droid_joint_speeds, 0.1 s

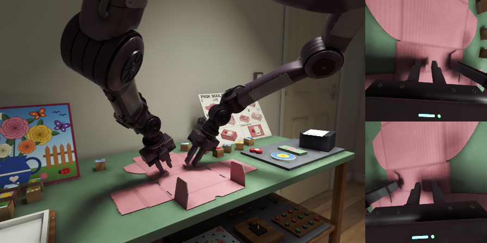R joints 34 17 -51 50 -39 -18 82, 577 -70 29, 31 42 -86, 2 -90 -43, 25. L joints 33 13 -48 49 -36 -23 81, 578 39 30, 32 -41 -85, 1 -90 43, 24. Torso joints 916. Base. Camera -93 346 323, 85 -49 -17, -50 -86 -3

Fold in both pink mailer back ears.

[0.07, 0.03, 0.07, 0.05, -0.16, -0.03, 0.07, 0.75, -0.01, 0.14, 0.09, 0.22, -0.13, -0.05, 0.08, 0.74, 0.001, -0.001, -0.002, -0.01]
